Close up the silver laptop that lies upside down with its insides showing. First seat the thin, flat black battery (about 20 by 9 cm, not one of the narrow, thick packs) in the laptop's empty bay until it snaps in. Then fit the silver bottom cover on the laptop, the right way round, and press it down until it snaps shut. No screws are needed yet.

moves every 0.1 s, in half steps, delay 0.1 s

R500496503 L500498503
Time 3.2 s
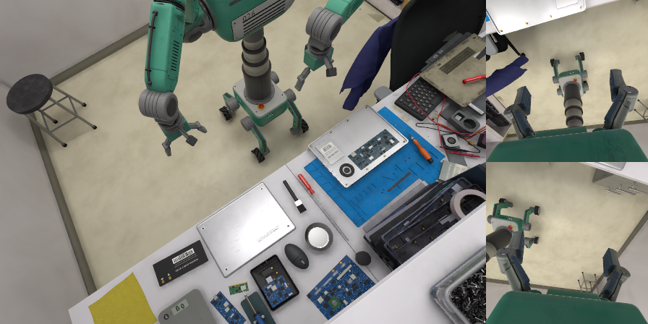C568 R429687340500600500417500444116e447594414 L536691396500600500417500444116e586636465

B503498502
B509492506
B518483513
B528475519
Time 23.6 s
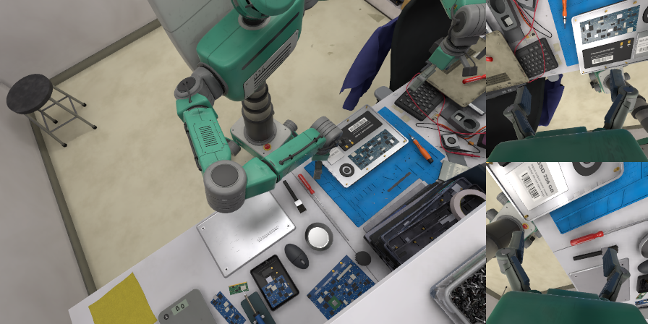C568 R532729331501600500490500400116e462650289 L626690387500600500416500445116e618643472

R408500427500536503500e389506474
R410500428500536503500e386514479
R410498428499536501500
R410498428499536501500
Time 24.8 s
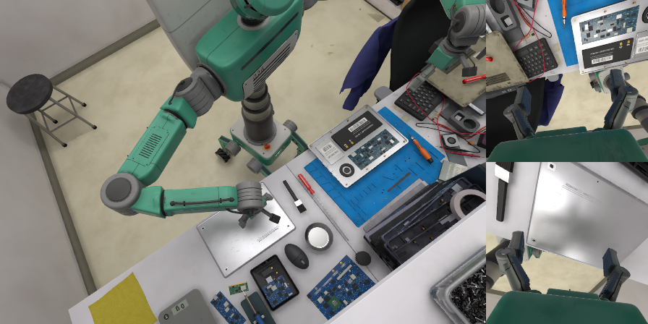C568 R476729285501600501423501437116e393665293 L626690387500600500416500445116e618643471

R448496461500522503500
R463496471499516501500
R478496482499510501500
R490496492
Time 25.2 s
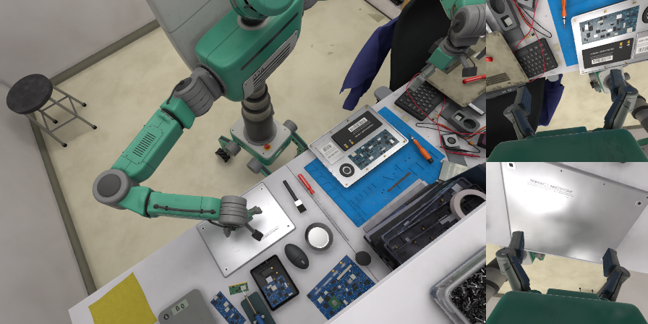C568 R469729279500600501416501445116e386669297 L626690387500600500416500445116e618643471

hold
R499498501
hold
hold
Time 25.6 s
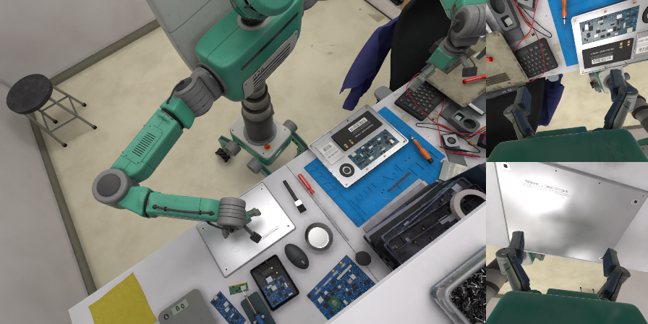C568 R469730279500600501416500445116e386669297 L626690387500600500416500445116e618643471

hold
R501496504
R503496506
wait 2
R500496503
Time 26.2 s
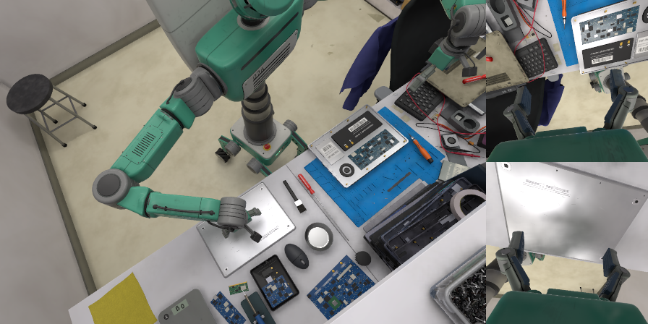C568 R469730279500600501416500445116e386669297 L626690387500600500416500445116e618643471

hold
R501508501 L489502497500500500460
R500534500 L467512484500500500460
R497558500 L449522474500500500460
R497570500 L442524469
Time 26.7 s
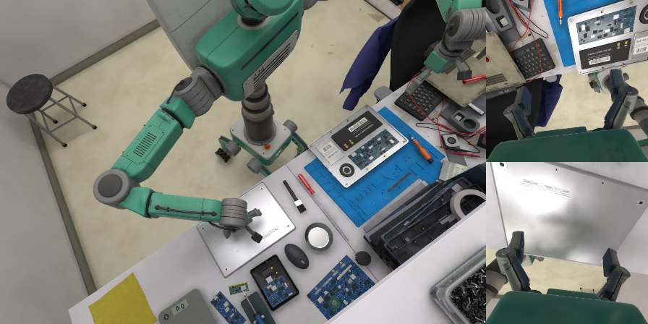C568 R469737279500600501416500445116e387670296 L620693383500600500417500445115e618643468

R500566500 L441524468500498500460
R500556500 L442524469500498500460
R499544501 L442524469499498501460
R500536503 L442524469499500501460
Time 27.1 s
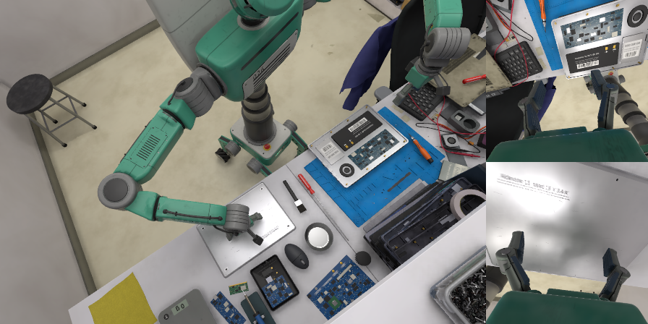C568 R469750278500600501416500445116e390670295 L608698376500600500417500444076e616644461

R500528503 L442524469499500501460
R500522503 L442524469500500500460
R495514510 L442524469500498500482
R489504521 L442524469
